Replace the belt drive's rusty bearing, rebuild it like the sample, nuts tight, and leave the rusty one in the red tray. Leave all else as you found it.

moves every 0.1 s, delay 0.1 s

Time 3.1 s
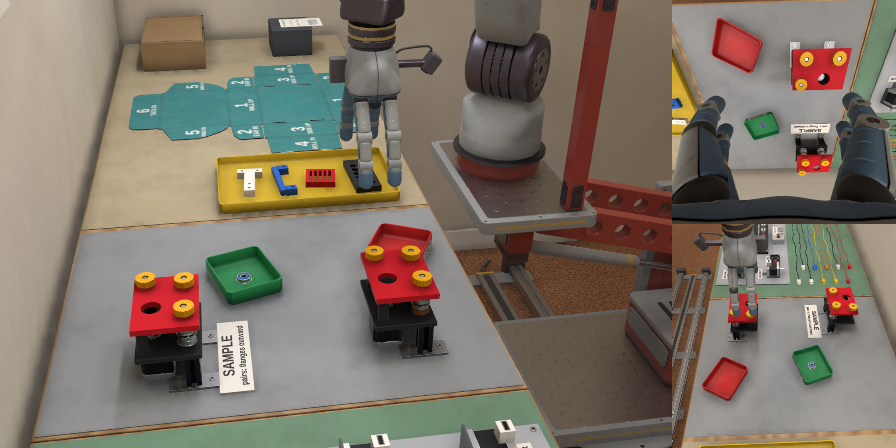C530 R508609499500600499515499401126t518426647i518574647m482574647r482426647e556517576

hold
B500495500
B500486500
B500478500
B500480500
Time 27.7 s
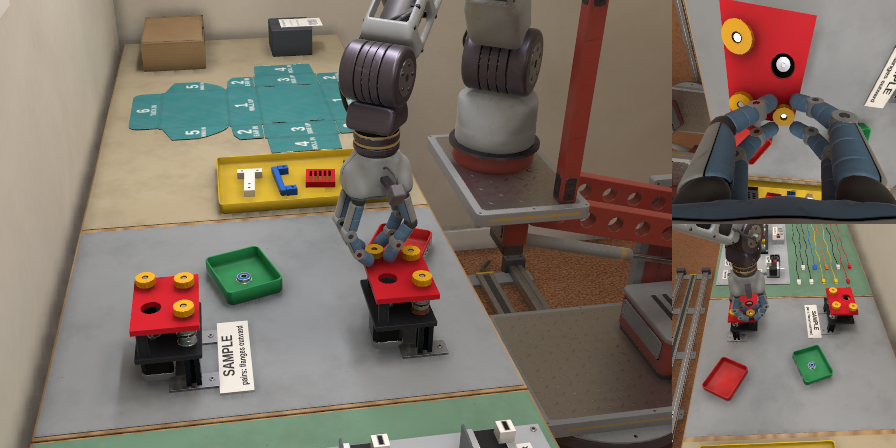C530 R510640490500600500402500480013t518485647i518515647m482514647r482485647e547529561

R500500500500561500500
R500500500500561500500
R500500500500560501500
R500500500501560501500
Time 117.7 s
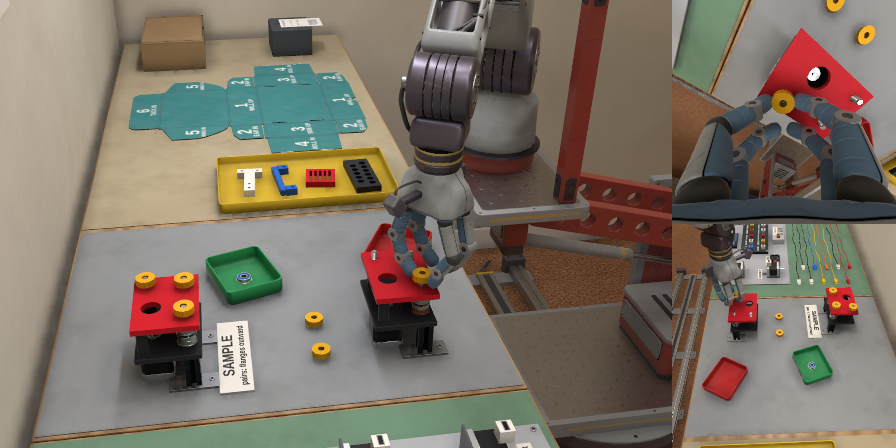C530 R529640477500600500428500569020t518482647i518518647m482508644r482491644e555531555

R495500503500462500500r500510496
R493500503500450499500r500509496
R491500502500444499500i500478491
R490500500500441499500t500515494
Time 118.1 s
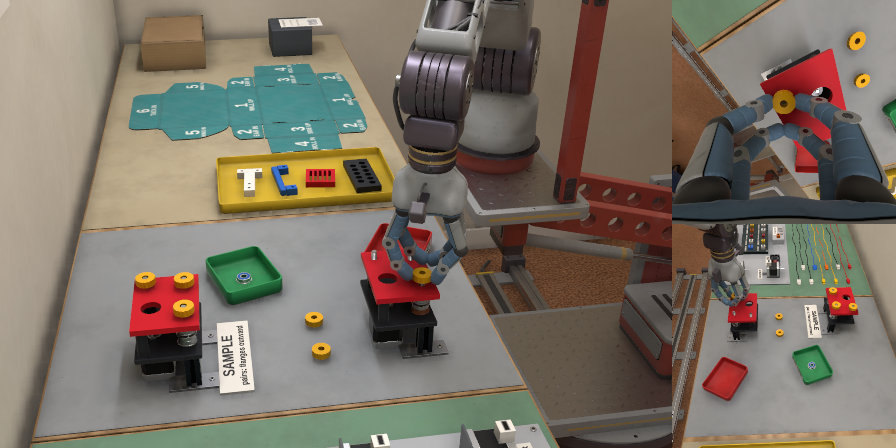C530 R526640478500600500401500517020t519483647i518518647m482505643r482494643e554531555

R491500498499441499500
R492500496499441499500
R493500495500441500500
R494500493500441500500
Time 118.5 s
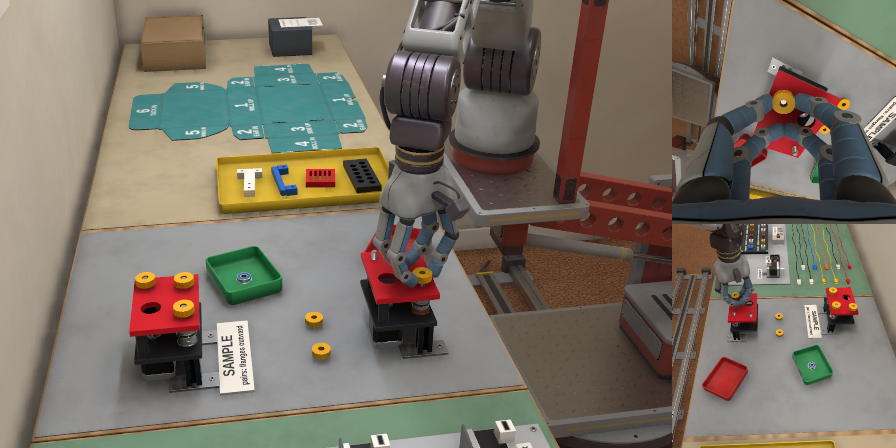C530 R523640477500600500423500436019t519482647i518518647m482505643r482494643e552532555

R496500492500441499500
R498500492500441499500
R500500491500441500500
R502500491500441500500
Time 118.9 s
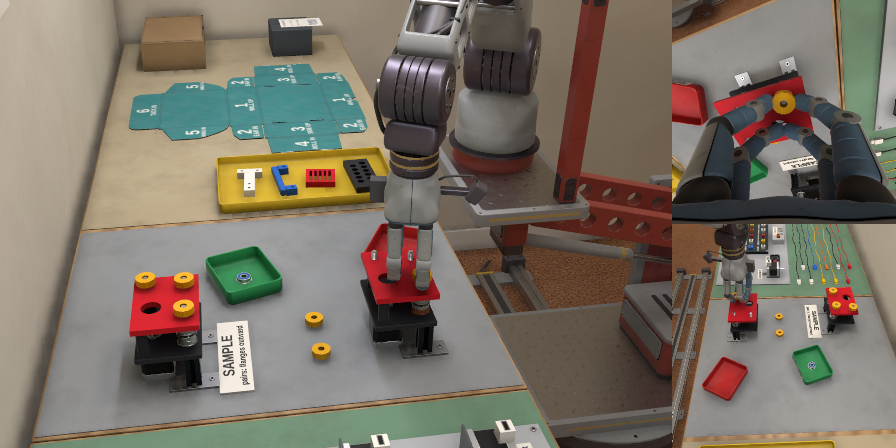C530 R521640475500600500488500401019t519482647i518518647m482505643r482494643e551534552

R503500492500441499500
R505500493500441499500
R507500494500441499500
R508500495500440500500
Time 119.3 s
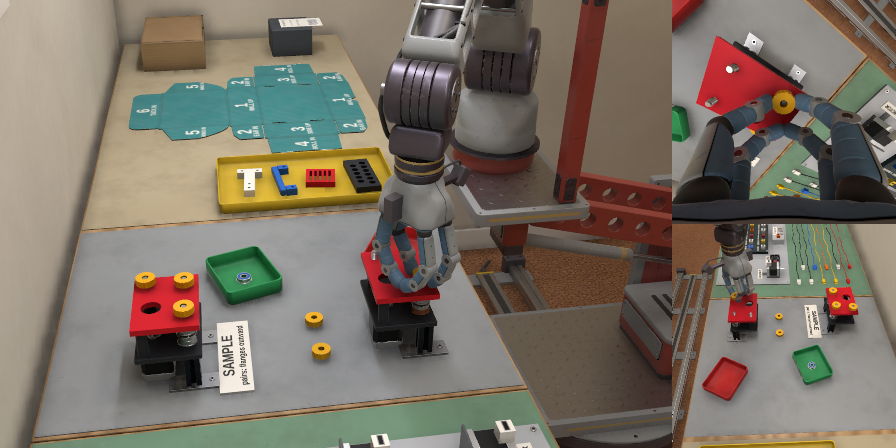C530 R523640471500600500575500434019t519482647i518518647m482505643r482494643e552535550

R508500497500441500500
R509499499500441499500
R509499501500441499500
R509500503500441499500
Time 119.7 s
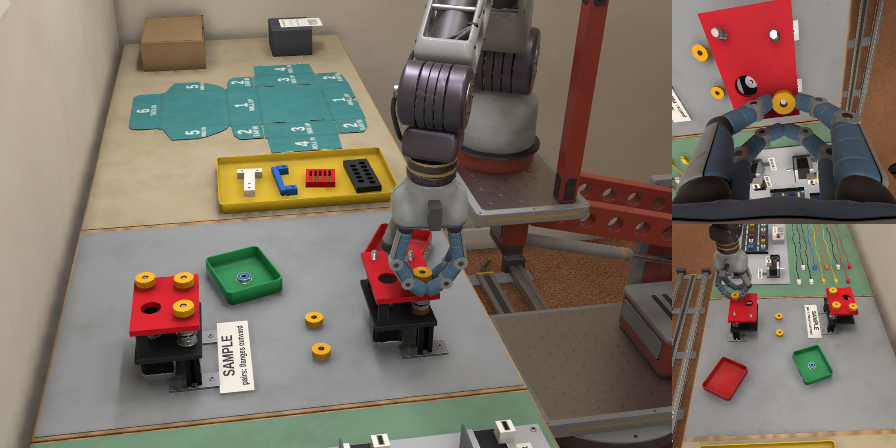C530 R526640470500600500599500515019t518482647i518518647m482505643r482494643e553536549

R507499504500446499500
R505498505500454500500
R503498504500469500500
R501499502500486500500
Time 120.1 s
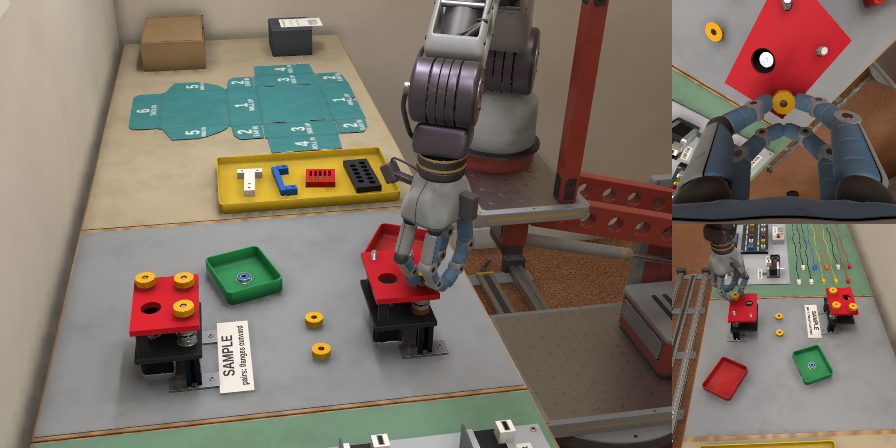C530 R529639471500600500564500577019t518482647i518518647m482505643r482494643e555534551

R500500500
hold
R500500500500500500500
hold
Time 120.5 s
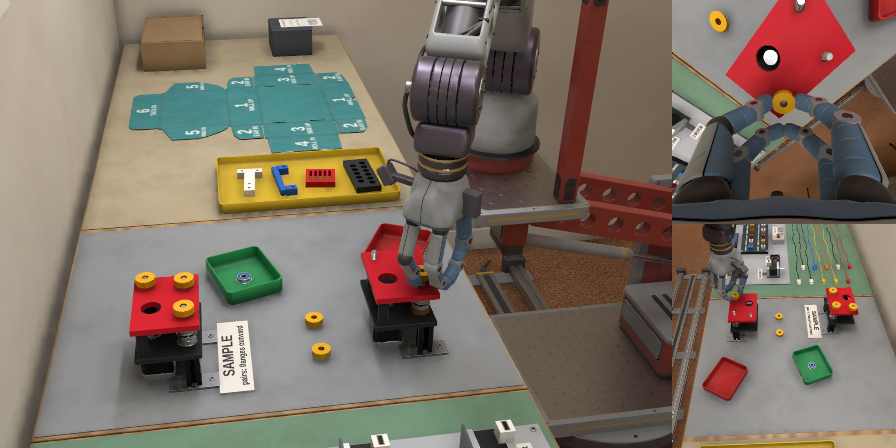C530 R529639471500600500559500581019t518482647i518518647m482505643r482494643e555534551

hold
R500494500
R498489500500501500500
R491488499500507500500
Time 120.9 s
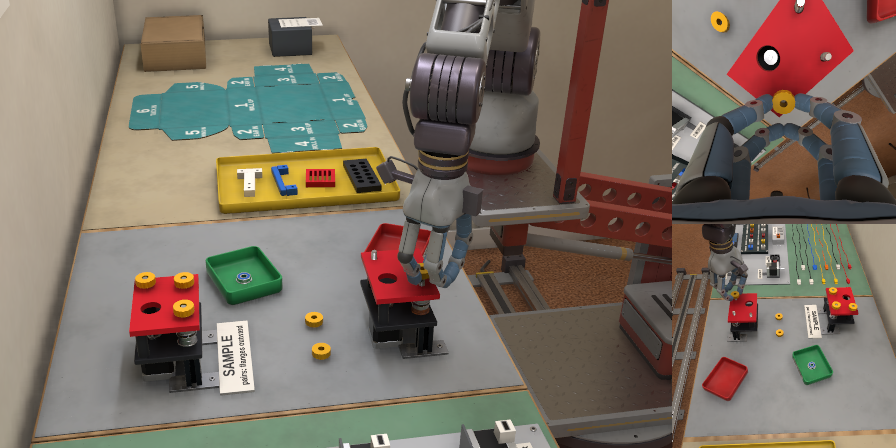C530 R529638471500600500558500581019t518482647i518518647m482505643r482494643e555533551

R482492498500514500500
R470495497500526500500
R460496497500536500500
R455498497500544500500
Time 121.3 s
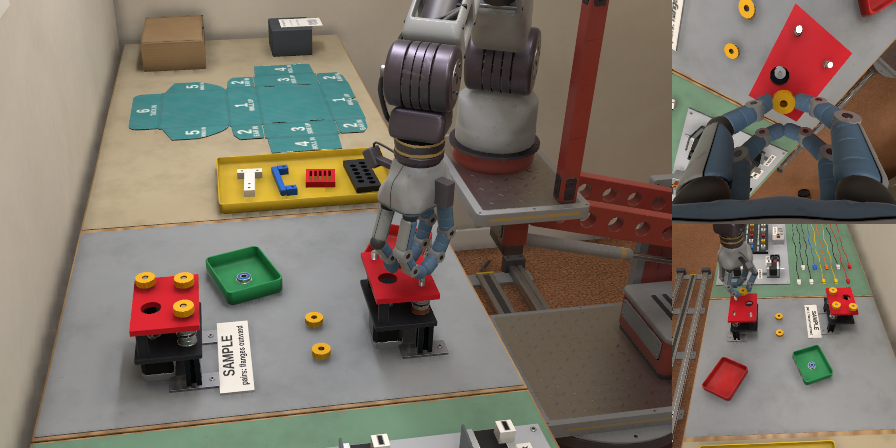C530 R519634471500600500579500562019t518482647i518518647m482505643r482494643e552534552

R455499498500547501500
R456500499500548501500
R458502500500549501500
R460505501500549501500
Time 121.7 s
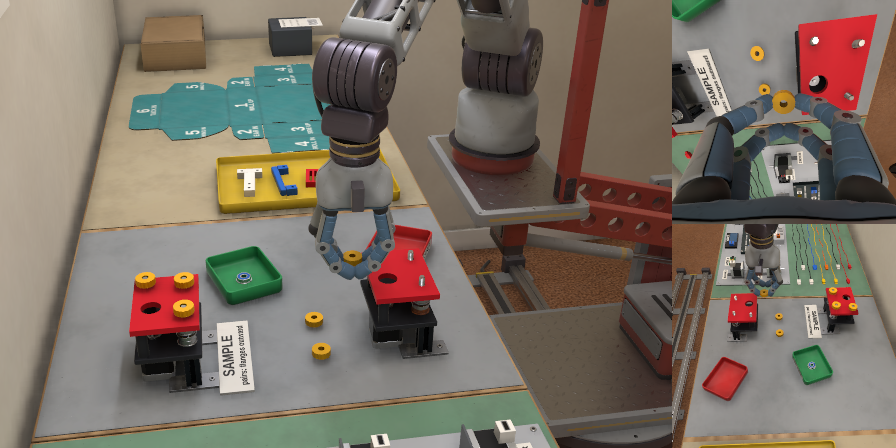C530 R500634470500600500600500497019t518482647i518518647m482505643r482494643e543539549

R462508503500549501500
R464514504500549500500
R467519505500549500500
R472525506500549501500
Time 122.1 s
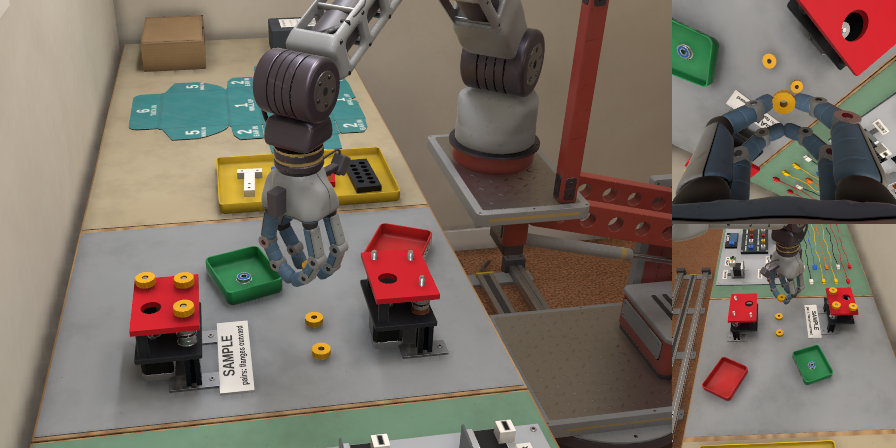C530 R484638471500600500573500432019t518482647i518518647m482505643r482494643e534546547

R477529507500549501500
R483535507500549501500
R488539507500547501500
R494538506500538500500
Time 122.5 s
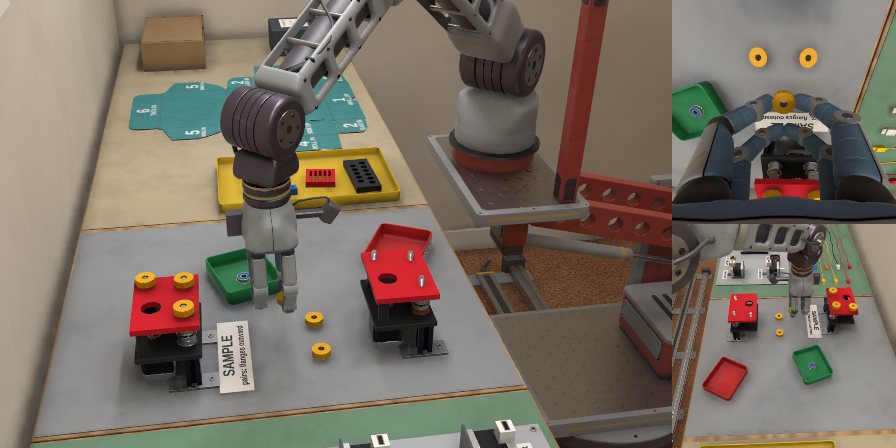C530 R475652474500600500510500401019t518482647i518518647m482505643r482494643e527552546

R497533505500528500500
R499524503500516500500
R500515501
R501509501
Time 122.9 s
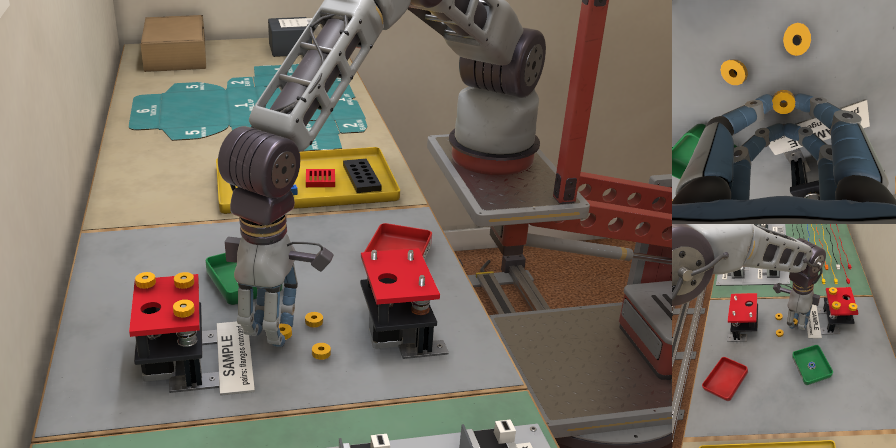C530 R474664476500600500475500403019t518482647i518518647m482505643r482494643e523558543

R501505500t500512496i500484494m500493497r500507497
R500503500t500504499i500494498m500498499r500502499
Rt500499500i500501500m500501500r500499500
hold
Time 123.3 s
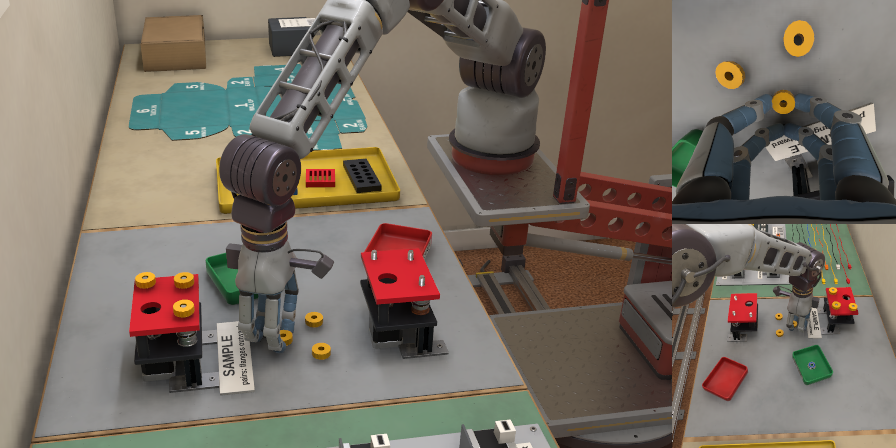C530 R474666476500600500475500403021t518481647i518519647m482506643r482493643e523559543

Rt500499500i500501500m500501500r500499500
Ri500501500r500499500
Rt500497500i500503500m500503500r500497500
Rt500494499i500506500m500509501r500491501
Ri500506500m500512502r500489502
Ri500506500m500511502r500490502
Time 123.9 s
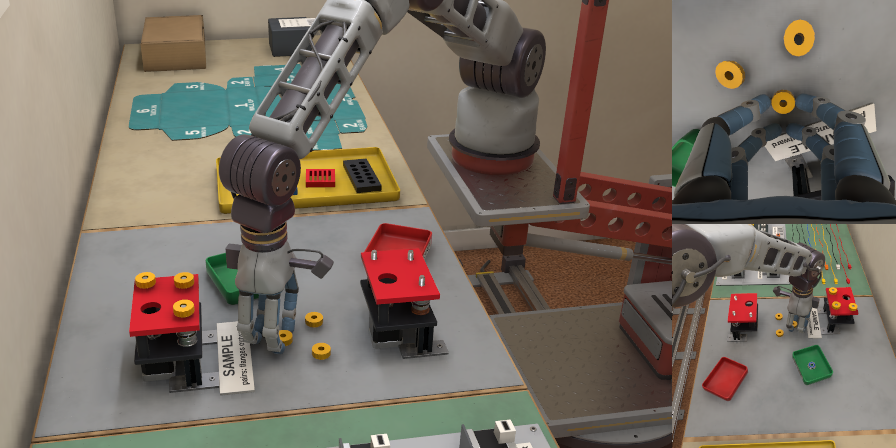C530 R474666476500600500476500403029t518477647i518521646m482512644r482487644e523559543

Rt500501500i500505500m500508502r500493502
Ri500504501
Rt500503500i500503501m500506502
Rm500507502
Rt500501500i500501500m500507502
